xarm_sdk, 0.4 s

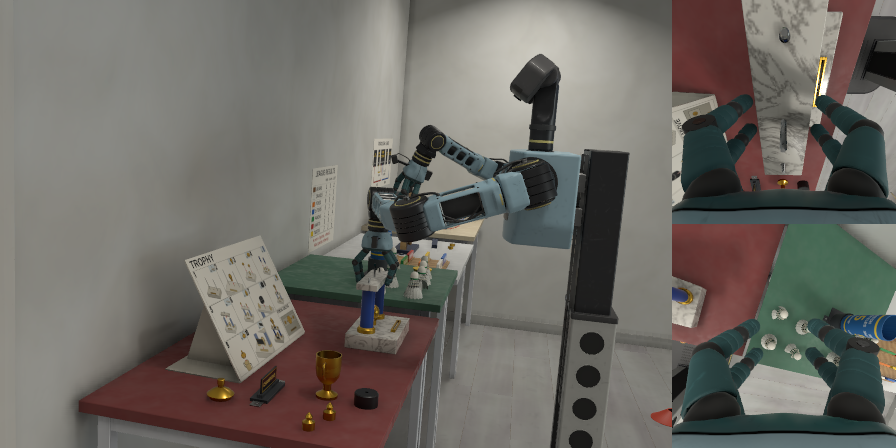R 455 -345 364, 41 -11 -91, 33 -91 25, 48, tips 19 -32 131, 19 32 131, -19 33 131, -19 -33 131. L 460 -11 173, 1 0 -100, -100 0 -1, 64, tips 19 40 131, 19 -40 131, -19 -40 131, -19 40 131. Base. Camera 120 1843 587, 24 -96 -14, -97 -25 6
right.set_servo_cartesian([454.9, -345.4, 364.0, 164.3, -19.6, 25.2])
right.set_gripper_position(368)
right.move_thumb(18.6, -32.4, 130.9)
right.move_index(18.6, 32.2, 130.9)
right.move_middle(-18.6, 33.3, 131.4)
right.move_ring(-18.6, -33.1, 131.3)
left.set_servo_cartesian([459.7, -10.8, 173.1, -179.4, 0.1, -90.1])
left.set_gripper_position(490)
left.move_thumb(18.6, 40.4, 130.7)
left.move_index(18.6, -40.2, 131.1)
left.move_middle(-18.6, -40.2, 131.2)
left.move_ring(-18.6, 39.9, 131.1)
base.move(0.0, 0.0, 0.0)

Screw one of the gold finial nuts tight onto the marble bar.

right.set_servo_cartesian([454.8, -345.3, 364.2, 164.3, -19.6, 25.2])
right.set_gripper_position(370)
right.move_thumb(18.6, -32.6, 130.9)
right.move_index(18.6, 32.5, 130.9)
right.move_middle(-18.6, 33.0, 131.3)
right.move_ring(-18.6, -32.8, 131.2)
left.set_servo_cartesian([459.3, -10.6, 180.7, -179.3, 0.1, -90.1])
left.set_gripper_position(539)
left.move_thumb(18.6, 43.8, 130.6)
left.move_index(18.6, -43.5, 131.1)
left.move_middle(-18.6, -43.5, 131.1)
left.move_ring(-18.6, 43.0, 131.1)
base.move(0.1, 0.2, 0.0)
